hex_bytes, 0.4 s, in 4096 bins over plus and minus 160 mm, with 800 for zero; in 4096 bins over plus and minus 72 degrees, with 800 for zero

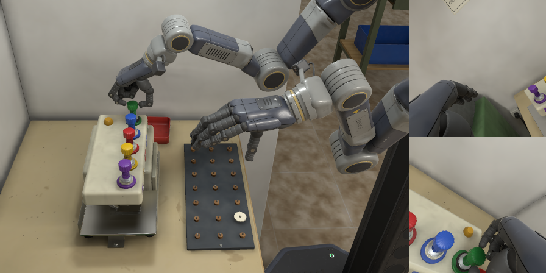R -161 674 976, 0 100 0, -100 0 8, 18, tips 18 23 107, 17 70 108, 6 43 71, -10 40 62, -22 40 56. L 55 523 641, -47 88 -7, 87 47 13, 96, tips 15 12 123, 21 -106 124, 4 -106 125, -13 -107 122, -28 -104 102. Base. Camera 1661, 2 62 79, 100 -4 0

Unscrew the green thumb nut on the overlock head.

80A7EE7FD8027F8C57E437F88257F080F7C08018007FF80E8017FB82B80C7FF82A7FA7FF803800800800000800800800800800800800800800800800800800800800800800800
